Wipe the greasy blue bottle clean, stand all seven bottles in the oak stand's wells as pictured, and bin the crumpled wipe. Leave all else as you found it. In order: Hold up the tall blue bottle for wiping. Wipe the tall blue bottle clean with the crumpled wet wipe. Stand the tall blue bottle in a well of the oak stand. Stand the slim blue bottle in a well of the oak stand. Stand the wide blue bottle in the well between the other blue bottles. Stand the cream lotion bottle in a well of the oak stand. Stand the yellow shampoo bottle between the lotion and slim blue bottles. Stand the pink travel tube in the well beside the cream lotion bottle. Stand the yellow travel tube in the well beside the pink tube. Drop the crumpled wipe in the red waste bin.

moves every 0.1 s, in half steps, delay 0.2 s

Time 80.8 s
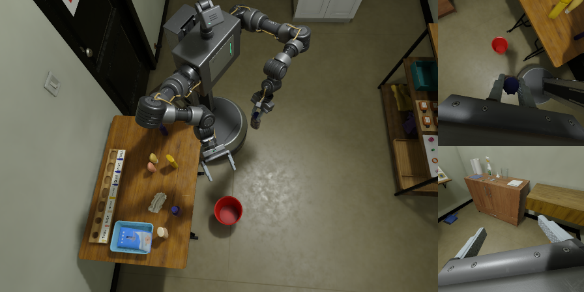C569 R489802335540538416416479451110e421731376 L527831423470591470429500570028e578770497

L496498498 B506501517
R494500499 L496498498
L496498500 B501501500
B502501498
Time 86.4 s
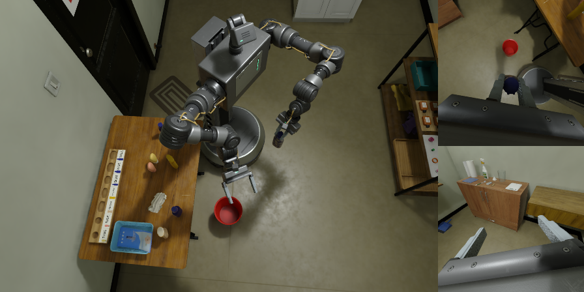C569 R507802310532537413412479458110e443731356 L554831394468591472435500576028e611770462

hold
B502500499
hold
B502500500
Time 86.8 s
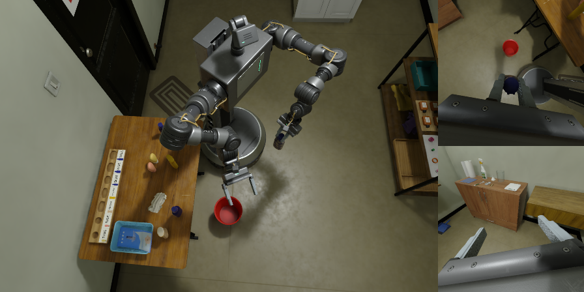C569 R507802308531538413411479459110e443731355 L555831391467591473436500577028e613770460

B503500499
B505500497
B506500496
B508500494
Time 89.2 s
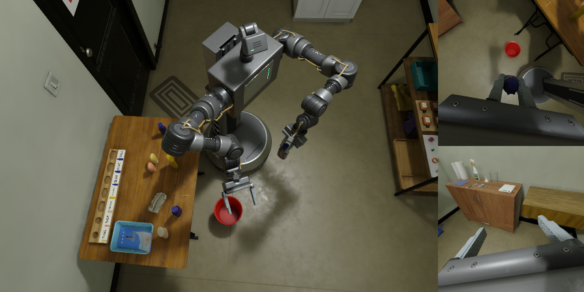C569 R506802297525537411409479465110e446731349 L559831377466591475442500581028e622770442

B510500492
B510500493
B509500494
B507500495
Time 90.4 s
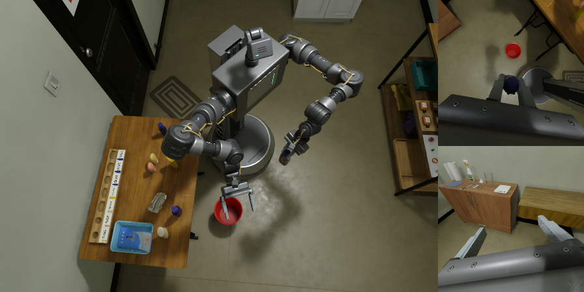C569 R502802292520537410407479470110e445731347 L560831369464591477446500584028e625770430

R496500500 B507500446
L498500499500502500500 B508500439
B509500432
B510500426
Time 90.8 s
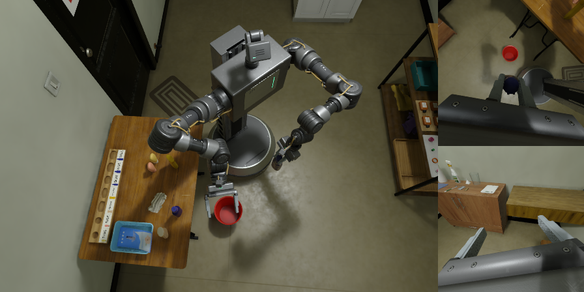C569 R481802292509538408404479482110e431732354 L548831361462591482457500590028e621770414

R498500499 B510499421
R497500501 B511499417
B511499414
B512499414
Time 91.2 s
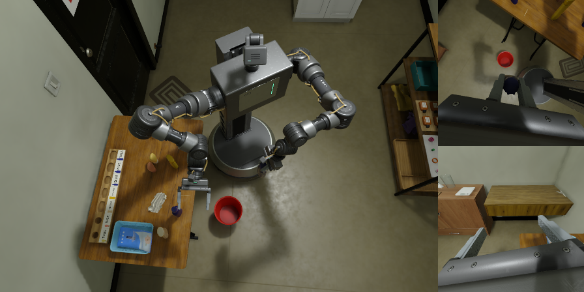C569 R448802299490538408402479502110e411732370 L527831353459591490477500597028e609770390

B512499414
B511499415
R500500500 B511499417
B511499421
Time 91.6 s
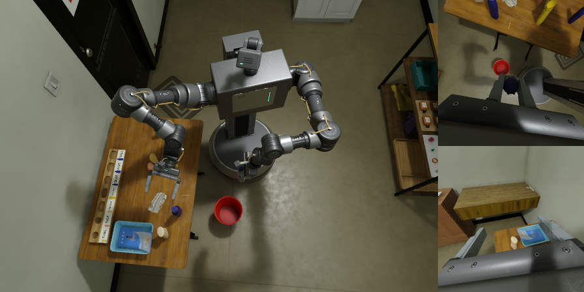C569 R415802313471537412405479523110e392732393 L504831349458591499498500600028e589770364

B510499426
B509499432
B508500439
B507500448
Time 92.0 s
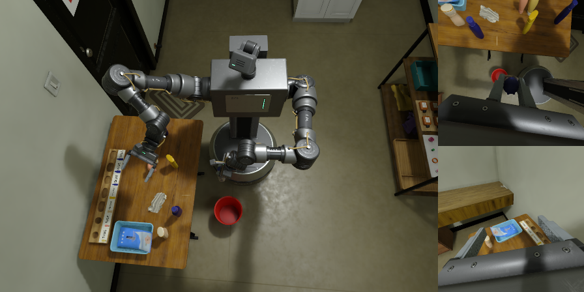C569 R380802339449538422414479546110e379732418 L475831350459591510524500597028e565770346

R503498499 B506500456
B505500465
R503500497 L503498499 B503500475
B502500486
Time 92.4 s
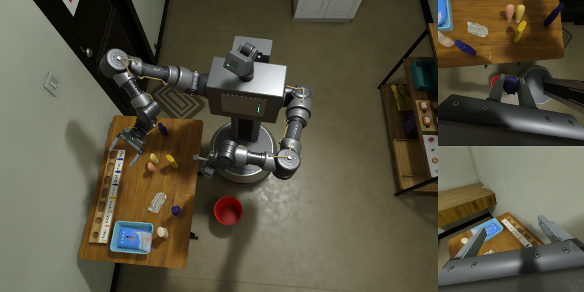C569 R364802356439538430421479558110e375732437 L460831355461591516537500593028e546770336

R503498497 L505498498
hold
hold
hold
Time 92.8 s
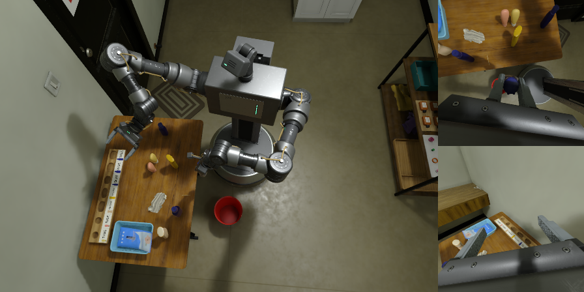C569 R358802365434537435425479563110e374731442 L454830357462591518543500590028e540770334

L499500502
hold
hold
hold
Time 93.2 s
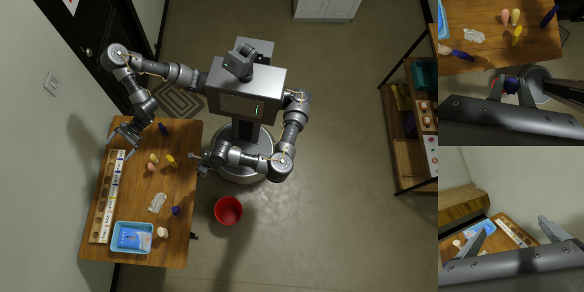C569 R358802364434537434425479563110e374731442 L454830357462591518543500590028e541770334

hold
R494500504502502501500
R482502511504504500500
R466506522507508499500e488510532
R452512533511512496500e484516543
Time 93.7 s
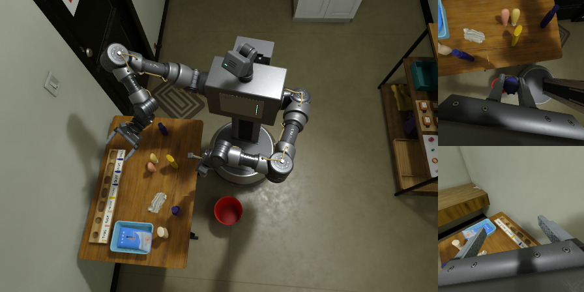C569 R358802364434538435425479563110e374731442 L454831357462591518543500590028e541770334

R440518543513514495500e480522553
R433528550518514491500e474534565
R428540555520514485500e471544572
R432554557523510480500e470558574
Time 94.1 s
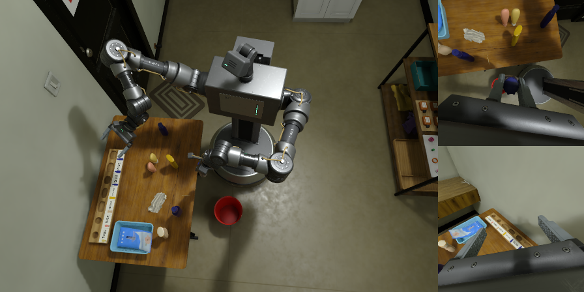C569 R349804370431543442430476567110e371735450 L454831357462591518543500590028e541770334

R440568554524504476500e467572571
R453582544524494472500e467582571
R469592530520486467500e468592560
R489602510517476464500e468604545
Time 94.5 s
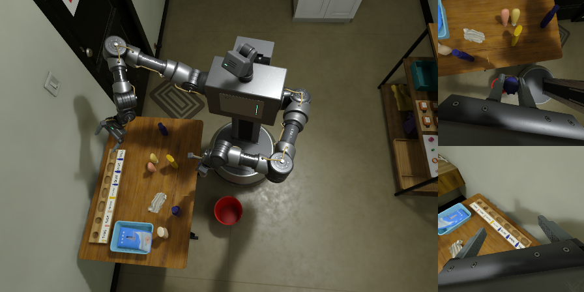C569 R336815381434560455431474567110e365746465 L454831357462591518543500590028e541770334

R508604488512464464500e470614528
R525600465507454466500e474614514
R541592444499448469500e477612494
R556580427495442473500e479606475
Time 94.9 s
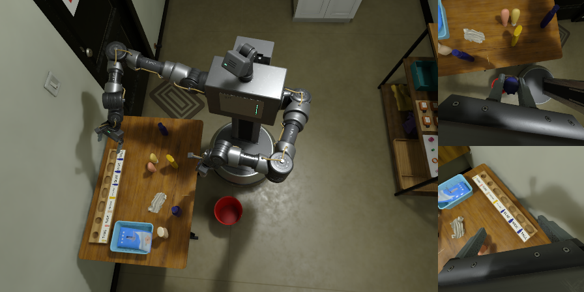C569 R333837383462580453414488549110e358767475 L454831357462591518543500590028e541770334

R567564412488438479500e484596459
R573548404483436485500e488588450
R576534403478438490500e490576440
R573516404474440495500e494558436
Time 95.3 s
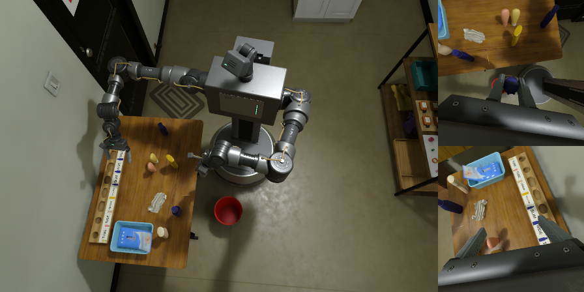C569 R344852368498581441401506511110e354788471 L454831357462591518543500590028e541770334

R572506412475446497500e497542435
R567498423476452500500e500532438
R558492432477460502500e502528444
R548490445480466504500e503520451
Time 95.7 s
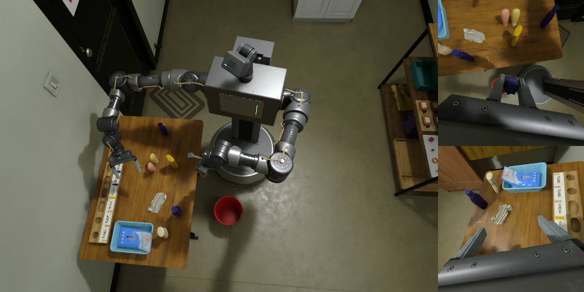C569 R359856349526570434405508470110e353801458 L454831357462591518543500590028e541770334

R535490459485476504500e503512464
R523490475490484502500e502504477
R512496488
R503498497498498499500
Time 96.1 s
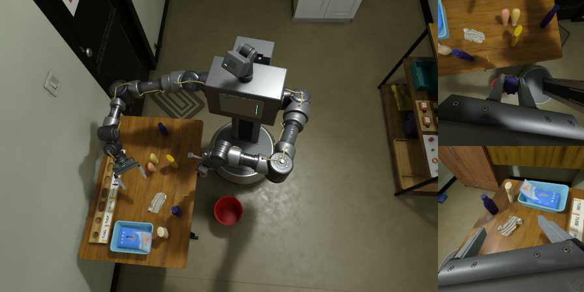C569 R367854340539563433413501451110e353805448 L454831357462591518543500590028e541770334

hold
hold
hold
R500516500500500500460
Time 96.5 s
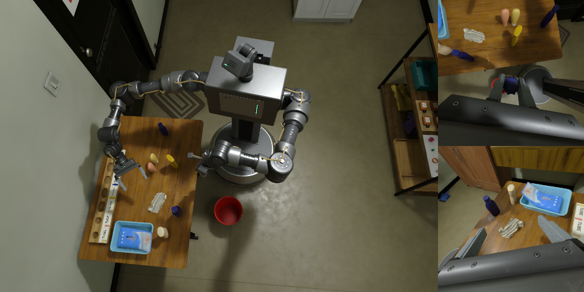C569 R368854338541562433415500448110e354805447 L454831357462591518543500590028e541770334

R499536502500500500460
R499564502502494501460
R498582504501486503460
R498598504501478503460
R498604504503476503460
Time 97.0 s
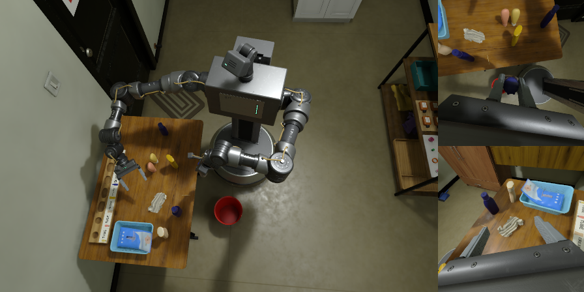C569 R368858338541562433415500448096e354807446 L454830357462591518543500590028e541770334

R501598503504476502500
R504586502504480502500
R504564500502488501500
R504542495501494503500
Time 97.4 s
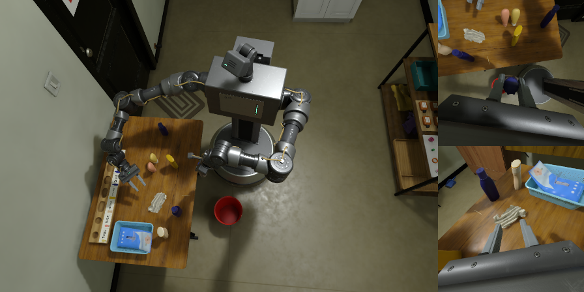C569 R368880339551563442425500434034e357815436 L454831357462591518543500590028e541770334

R503520497
R503508497
R502502501500500500500
R500500500
